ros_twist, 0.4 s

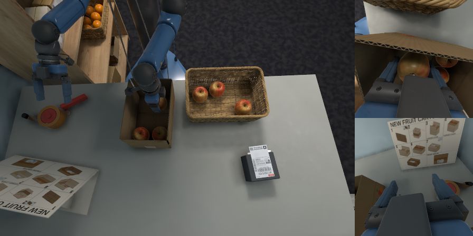R 533 -275 265, 81 -12 -57, -14 -99 1, 94. L 503 92 126, 3 7 -100, 100 -8 2, 74. Base. Camera 817 190 879, -30 -2 -95, 3 100 -3

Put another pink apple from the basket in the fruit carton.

right_twist: {linear: {x: 0.000, y: 0.000, z: 0.000}, angular: {x: 0.00, y: 0.00, z: 0.00}}
right_gripper: {position: 0.094}
left_twist: {linear: {x: -0.039, y: 0.024, z: -0.183}, angular: {x: 0.12, y: 0.19, z: 0.01}}
left_gripper: {position: 0.072}
cmd_vel: {linear: {x: 0.000, y: 0.000}, angular: {z: 0.000}}
